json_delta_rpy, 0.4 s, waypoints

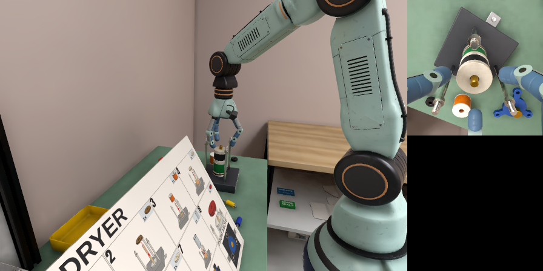R 337 -187 156, 0 0 -100, 100 2 0, 59, tips 0 -37 146, 32 19 146, -33 19 146. Base. Camera 203 543 448, 24 -91 -35, -96 -27 3

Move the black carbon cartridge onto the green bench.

{"arm": {"position": {"x": -1.0, "y": 0.2, "z": -34.7}, "rotation": {"roll": -0.4, "pitch": -0.1, "yaw": 0.0}, "grip": 0.28, "thumb": {"thumb_x": 0.0, "thumb_y": 11.0, "thumb_z": 0.0}, "index": {"index_x": -10.0, "index_y": -6.0, "index_z": 0.0}, "middle": {"middle_x": 10.0, "middle_y": -6.0, "middle_z": 0.0}}, "base": {"forward": -0.2, "left": -0.2, "turn_left": 0.0}}
